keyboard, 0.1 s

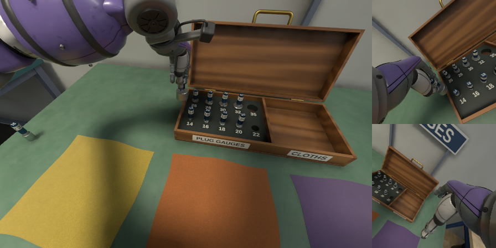R 390 -16 150, 0 100 0, 15 0 99, 96, tips 15 -12 123, 21 106 124, 4 106 125, -13 107 122. L -12 235 358, 0 100 1, -21 1 -98, 6, tips 15 -36 124, 21 -60 126, 4 -54 125, -13 -52 122. Base. Head 9 49. Camera 387, 0 75 66, 100 0 0

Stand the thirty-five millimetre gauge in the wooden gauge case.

L> d18 w2 x6 thumb -1 1 1 index -1 1 -1 middle 0 -2 1
